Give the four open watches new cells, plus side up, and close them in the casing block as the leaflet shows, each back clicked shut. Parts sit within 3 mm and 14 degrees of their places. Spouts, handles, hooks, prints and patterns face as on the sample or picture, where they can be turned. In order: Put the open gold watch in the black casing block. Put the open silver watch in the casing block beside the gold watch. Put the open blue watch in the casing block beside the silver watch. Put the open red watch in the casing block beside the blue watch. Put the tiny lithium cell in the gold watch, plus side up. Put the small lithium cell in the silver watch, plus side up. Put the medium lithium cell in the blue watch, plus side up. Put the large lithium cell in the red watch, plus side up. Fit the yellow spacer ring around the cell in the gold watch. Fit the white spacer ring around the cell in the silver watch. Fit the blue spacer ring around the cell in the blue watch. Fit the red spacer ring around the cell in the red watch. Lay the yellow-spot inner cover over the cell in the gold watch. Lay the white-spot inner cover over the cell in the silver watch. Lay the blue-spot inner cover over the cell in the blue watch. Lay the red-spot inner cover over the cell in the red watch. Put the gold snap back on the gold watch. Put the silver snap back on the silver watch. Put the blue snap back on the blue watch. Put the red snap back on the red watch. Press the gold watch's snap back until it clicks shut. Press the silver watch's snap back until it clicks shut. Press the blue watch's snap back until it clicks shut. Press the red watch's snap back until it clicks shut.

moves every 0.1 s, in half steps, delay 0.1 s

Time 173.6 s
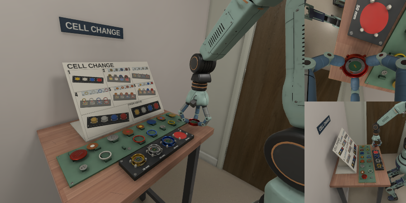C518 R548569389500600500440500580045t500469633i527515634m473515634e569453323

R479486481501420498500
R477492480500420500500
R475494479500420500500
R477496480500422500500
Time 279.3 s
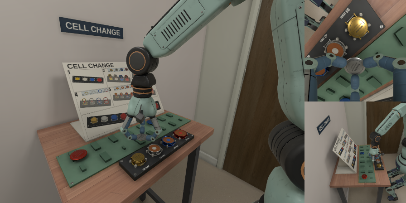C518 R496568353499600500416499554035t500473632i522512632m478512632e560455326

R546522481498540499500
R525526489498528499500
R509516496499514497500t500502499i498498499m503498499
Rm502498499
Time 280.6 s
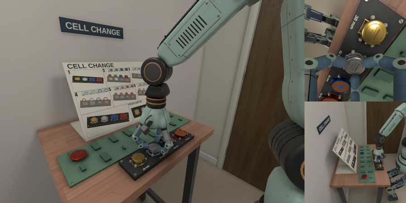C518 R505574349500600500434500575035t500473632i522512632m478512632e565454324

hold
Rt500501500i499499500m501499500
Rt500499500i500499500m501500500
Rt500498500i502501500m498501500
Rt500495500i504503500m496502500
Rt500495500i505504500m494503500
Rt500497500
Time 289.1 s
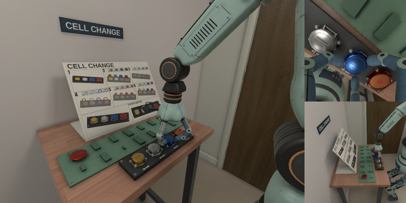C518 R518573361500600500559500581047t500468633i528516633m474515633e570452321

R459474487
R431480480500502500500m499500500
R403490475498504499500
R385494471
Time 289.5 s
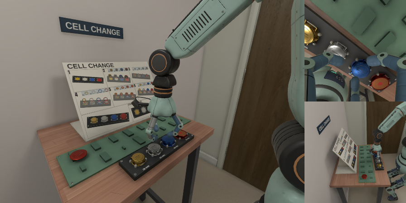C518 R507568358500600500560499580048t500468633i528516633m473516633e569453322

R378496467499504502500
R374494465
R374494465499504502500
R373496467499504502500
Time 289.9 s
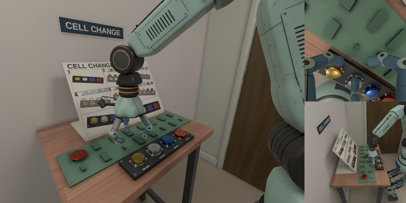C518 R481567351501600500562499579048t500468633i528516633m472516633e553457328

R373498467499504502500
R381500469499504502500
R398516472
R422532479501502503500
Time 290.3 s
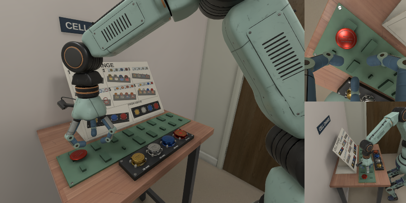C518 R454567344501600500564499577048t500468633i528516633m472516633e534467329

R452540488
R477538496499502502500
R494522499
R500510500
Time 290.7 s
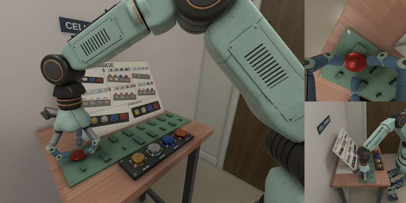C518 R445575342501600500565500576048t500468633i528516633m472516633e523475329

hold
hold
R500504500
R500510500
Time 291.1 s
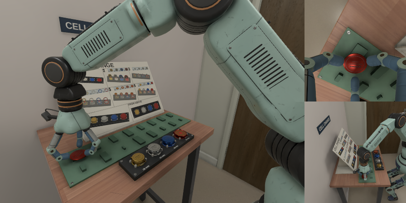C518 R445575342500600500565500576048t500468633i528516633m472516633e523475329

R500510500
R500508500
hold
R502502501
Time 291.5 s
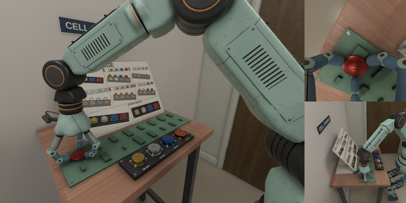C518 R445577341500600500565500576048t500468633i528516633m472516633e522475329

hold
hold
Rt500504500i496498500m505498500
hold
Ri495497500
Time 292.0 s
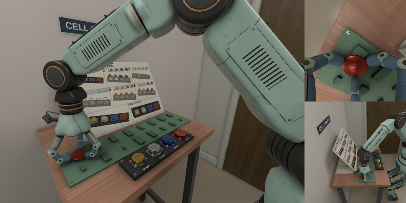C518 R446577342500600500565500576046t500469633i527516633m473515633e522475330

Rt500499500i498499499m501499499
Rt500501499i496497497m504497498
Ri496497497
Rm504498498
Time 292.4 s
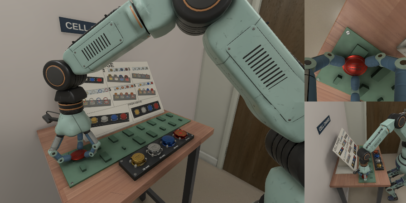C518 R446577342500600500565500576042t500470633i525514633m475514633e523475330

R498496499i496498498
R500488500500498500500
R508472502502488501500
R519458507502476501500
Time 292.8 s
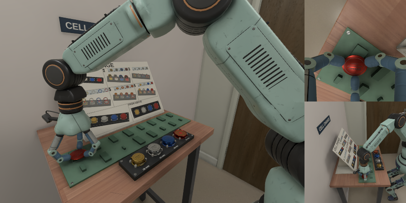C518 R446576342500600500564500576042t500469633i525514632m475514632e523475329

R547462519500454500500
R575474530500434500500
R591486535500426500500
R597492536501422498500
